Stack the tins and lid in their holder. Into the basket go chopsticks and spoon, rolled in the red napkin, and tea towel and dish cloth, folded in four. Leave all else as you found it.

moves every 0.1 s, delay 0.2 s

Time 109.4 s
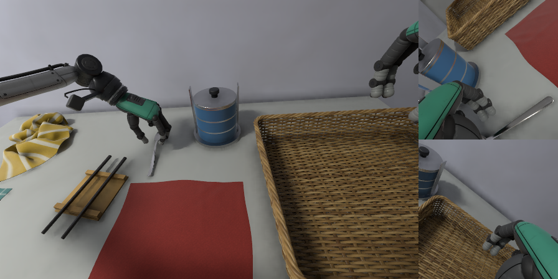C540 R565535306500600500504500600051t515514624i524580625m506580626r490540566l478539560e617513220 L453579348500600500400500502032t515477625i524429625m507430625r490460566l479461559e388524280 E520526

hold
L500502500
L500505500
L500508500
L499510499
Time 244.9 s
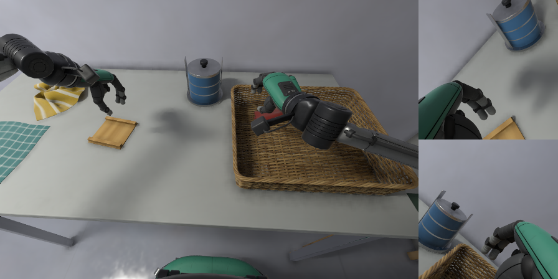C552 R535580348488582556483443580036t515521625i524572625m506572625r490540566l479539559e615554255 L431587350500600500469500405035t515478625i523428626m506428626r490460566l479461559e375539256 E503546

B493533501
B493536500
B492538500
B492541500
B491544501
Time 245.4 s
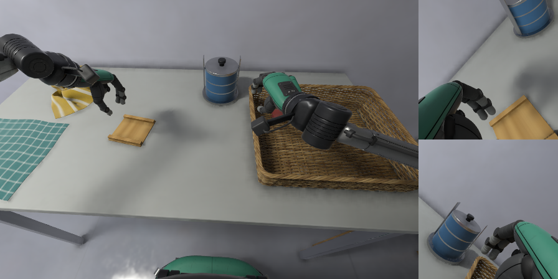C552 R535580348489582556483443580036t515521625i524572625m506572625r490540566l479539559e614554255 L431587350500600500469500405035t515478625i523428626m506428626r490460566l479461559e375539256 E503546

B491547500
B490549500
B490550500
B490552501
R500500500 B490554500
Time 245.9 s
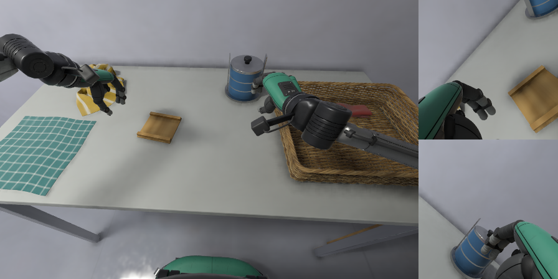C552 R535580348489582556483443580036t515521625i524572625m506572625r490540566l479539559e614554254 L431587350500600500469500405035t515478625i523428626m506428626r490460566l479461559e374539256 E503546

B489555500
B488556500
B488557501
B489558500
B489559500
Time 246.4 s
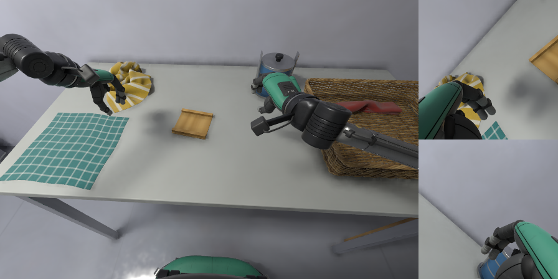C552 R535580348489582556483443580036t515521625i524572625m506572625r490540566l479539559e613554254 L431587350500600500469500405035t515478625i523428626m506428626r490460566l479461559e374539256 E503546

B488559500
B488558501
B489558500
B489558500
B488557500
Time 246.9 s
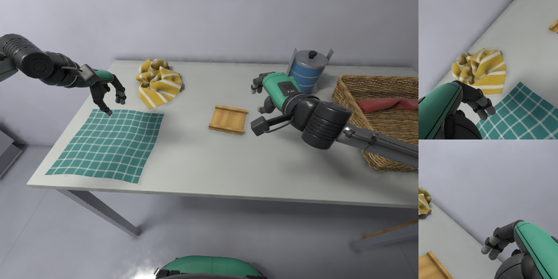C552 R535580348489582556483443580036t515521625i524572625m506572625r490540566l479539559e614555255 L431587350500600500469500405035t515478625i523428626m506428626r490460566l479461559e374539256 E503546

B489555501
B489554500
B489553500
B490552500
B491550501
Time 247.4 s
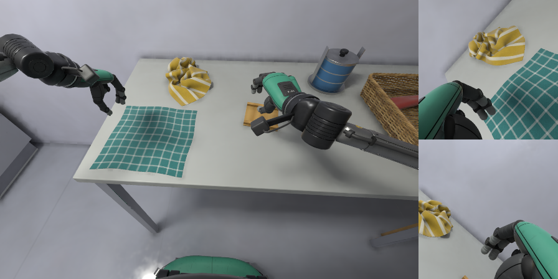C552 R535580348489582556483443580036t515521625i524572625m506572625r490540566l479539559e614555254 L431587350500600500469500405035t515478625i523428626m506428626r490460566l479461559e374539256 E503546

B491547500
B491545500
B491543500
B492540500
B493537500
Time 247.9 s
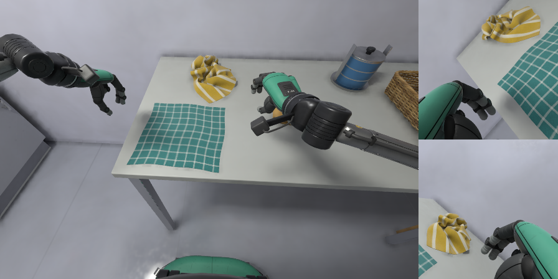C552 R535580348489582556483443580036t515521625i524572625m506572625r490540566l479539559e614554255 L431587350500600500469500405035t515478625i523428626m506428626r490460566l479461559e375539256 E503546

B493534501
B493531501
B494528500
B495524500
B496521500
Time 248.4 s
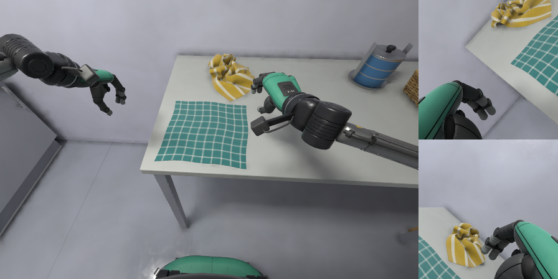C552 R535580348489582556483443580036t515521625i524572625m506572625r490540566l479539559e615554255 L431587350500600500469500405035t515478625i523428626m506428626r490460566l479461559e376539256 E503546

B497518500
B498514500
B498510500
B498506500
hold
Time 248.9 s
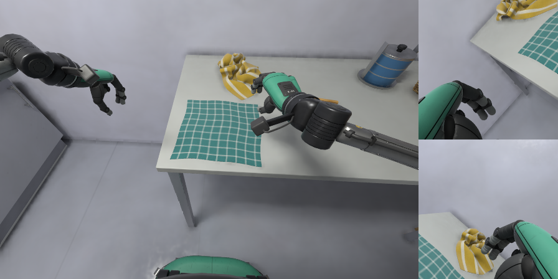C552 R535580348489582556483443580036t515521625i524572625m506572625r490540566l479539559e617555255 L431587350500600500469500405035t515478625i523428626m506428626r490460566l479461559e377539256 E503546

hold
hold
hold
hold
hold
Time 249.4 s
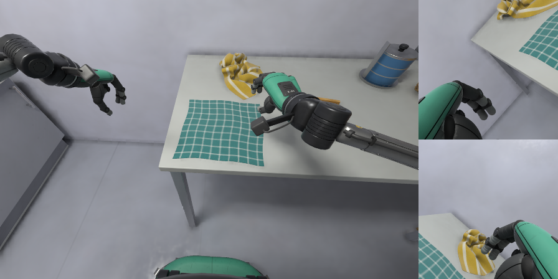C552 R535580348488582556483443580036t515521625i524572625m506572625r490540566l479539559e616555255 L431587350500600500469500405035t515478625i523428626m506428626r490460566l479461559e377539256 E503546

hold
hold
R501503502498501500500i500501500m500501500 L510501502t500501500i500499500
R500507503495501499500 L520503504
R501510505492502499500 L530506506500499500500
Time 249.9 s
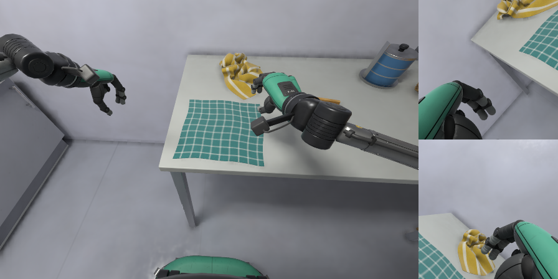C552 R535580348489582556483443580036t515521625i524572625m506572625r490540566l479539559e616555255 L431587350500600500469500405035t515479625i523428626m506428626r490460566l479461559e377539257 E503546

R502513507490503499500 L536508508
R502516508488503499500 L541509508500499499500
R501517507488503499500 L542510508500498499500
R501518507488503499500 L541512508
R502519507488503498500 L541513508
